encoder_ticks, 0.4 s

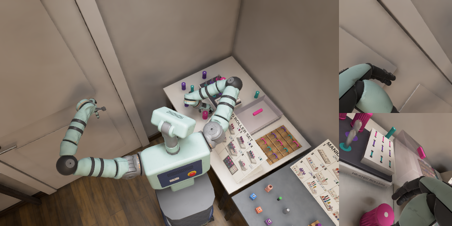R joints 93 69 -106 124 -134 118 -34, 357 -310 82, 0 0 -100, -38 -93 0, 52, tips 13 7 105, 18 71 105, 4 71 105. L joints 11 128 14 115 128 -66 56, 441 331 374, 0 0 -100, -100 0 0, 81, tips 13 10 103, 18 -89 104, 3 -90 105. Torso joints 237. Base. Camera -431 72 1617, 49 -9 -87, -32 -95 -8
3112,2833,839,3458,524,3388,1663,52,13,7,105,18,71,105,4,71,105,2176,3509,2203,3354,3500,1293,2685,81,13,10,103,18,-89,104,3,-90,105,237,0,0,2048

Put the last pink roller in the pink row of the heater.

3069,2808,834,3432,504,3357,1689,52,13,7,105,18,71,105,4,71,105,2179,3507,2201,3355,3500,1291,2685,81,13,10,103,18,-89,104,3,-90,105,237,0,0,2048
